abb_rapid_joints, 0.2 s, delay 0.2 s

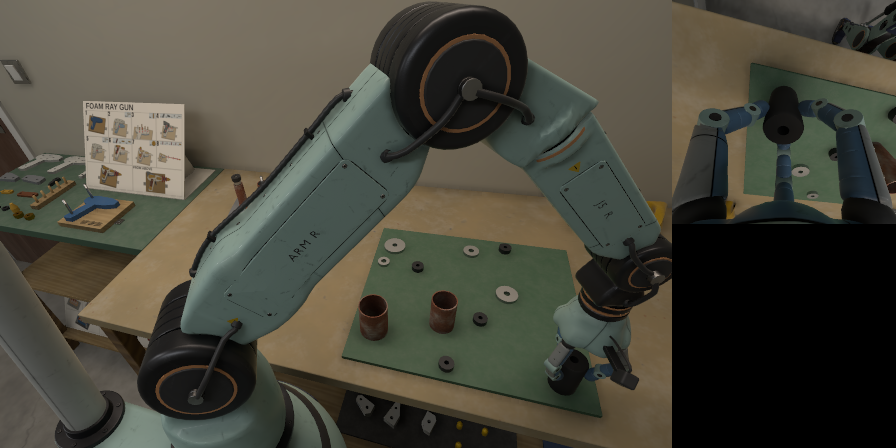R joints 63 37 100 8 40 -142, 219 -465 69, 0 -1 -100, 30 95 0, 38, tips 0 -27 146, 23 13 146, -23 13 146. Torso joints 300. Base. Camera -204 -253 664, 73 29 -62, 30 -95 -9
MoveAbsJ [63.4,37.2,100.2,8.3,40.0,-142.1], vmax, fine, tool0;
g_MoveTo 37.5;
Set_thumb [0.0,-27.5,145.9];
Set_index [23.0,13.3,146.4];
Set_middle [-22.9,12.8,146.1];
Set_torso [300.0];
Set_base [0.0,0.0,0.0];

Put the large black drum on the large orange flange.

MoveAbsJ [63.5,36.4,100.1,8.2,40.7,-142.0], vmax, fine, tool0;
g_MoveTo 21.9;
Set_thumb [0.0,-13.1,140.7];
Set_index [3.7,2.1,137.4];
Set_middle [-4.8,3.7,137.9];
Set_base [-0.1,-0.2,0.0];
